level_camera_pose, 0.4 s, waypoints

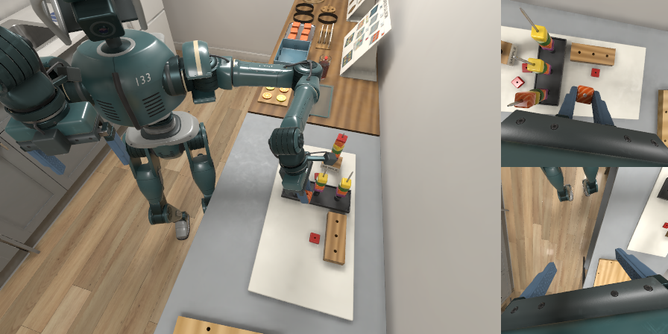R -307 367 275, 0 100 0, 98 0 18, 110. L 149 608 337, 35 93 -15, -36 -1 -93, 28. Base. Camera 1659, -1 81 58, 100 1 0
R423592319500600500598500518110 L537652334535593485464499407028 B500500500

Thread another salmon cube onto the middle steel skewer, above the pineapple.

L548643353536593488470500405024
